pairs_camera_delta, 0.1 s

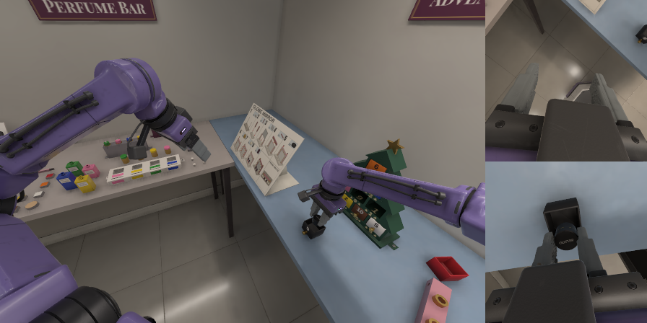R 260 193 605, 0 79 62, 39 57 -72, 31. L -129 -31 470, 28 46 84, 80 37 -47, 72. Base. Camera 1468, 0 -78 -62

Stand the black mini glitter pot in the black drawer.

R: position x=+0 y=+0 z=+4 rotation rx=+0.5 ry=+0.1 rz=+0.0 grip=-3 | L: position x=+0 y=+0 z=-1 | base forward=+0 left=+0 turn_left=+0.0
